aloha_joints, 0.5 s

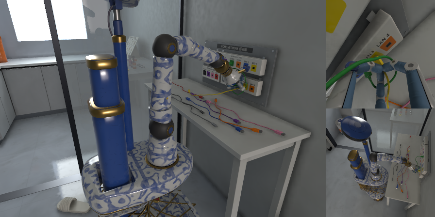R joints -25 -3 -12 115 -27 22 -160, 574 75 115, 76 1 -65, -63 -22 -75, 1, tips 0 -4 128, 8 8 131, -10 5 133. Torso joints 261. Base. Camera -255 -726 443, 37 84 -39, 91 -41 -1
[-0.438, -0.058, -0.212, 1.999, -0.466, 0.379, -2.787, 0.01, 0.000, -0.004, 0.128, 0.008, 0.008, 0.131, -0.010, 0.005, 0.133, 0.261, 0.000, 0.000, 0.000]

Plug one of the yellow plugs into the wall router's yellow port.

[-0.436, -0.062, -0.206, 2.013, -0.491, 0.370, -2.759, 0.00, 0.000, -0.010, 0.130, 0.006, 0.003, 0.128, -0.006, 0.003, 0.128, 0.261, 0.001, 0.000, -0.001]
